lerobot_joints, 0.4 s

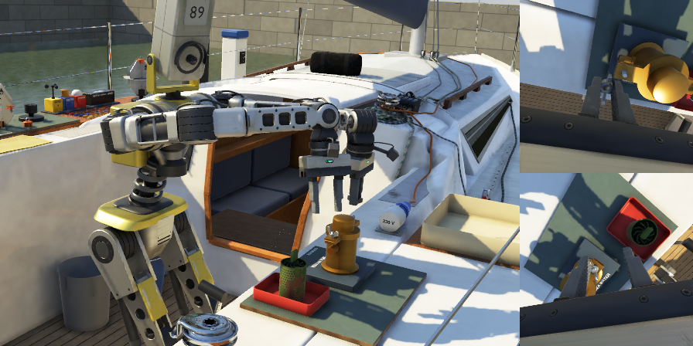R joints 105 17 -98 68 -90 91 89, 570 -113 1017, 20 -15 -97, -63 -78 -1, 47. L joints 92 17 -82 62 -92 99 46, 556 107 976, -1 0 -100, 2 -100 0, 16. Torso joints 379. Base. Camera 1106 -1401 1485, -47 84 -27, 87 50 5
{"right_j1.pos": 105.0, "right_j2.pos": 17.2, "right_j3.pos": -98.3, "right_j4.pos": 68.4, "right_j5.pos": -89.5, "right_j6.pos": 91.2, "right_j7.pos": 89.0, "right_grip.pos": 43, "left_j1.pos": 91.8, "left_j2.pos": 17.3, "left_j3.pos": -82.0, "left_j4.pos": 61.9, "left_j5.pos": -92.5, "left_j6.pos": 98.6, "left_j7.pos": 45.5, "left_grip.pos": 14, "t1.pos": 378.6, "forward.pos": 0.0, "left.pos": 0.0, "turn_left.pos": 0.0}

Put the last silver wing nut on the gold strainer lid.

{"right_j1.pos": 108.0, "right_j2.pos": 40.6, "right_j3.pos": -101.1, "right_j4.pos": 98.3, "right_j5.pos": -108.0, "right_j6.pos": 73.0, "right_j7.pos": 67.4, "right_grip.pos": 52, "left_j1.pos": 90.6, "left_j2.pos": 11.6, "left_j3.pos": -83.0, "left_j4.pos": 55.5, "left_j5.pos": -93.8, "left_j6.pos": 96.2, "left_j7.pos": 44.7, "left_grip.pos": 0, "t1.pos": 378.7, "forward.pos": 0.0, "left.pos": 0.1, "turn_left.pos": 0.0}
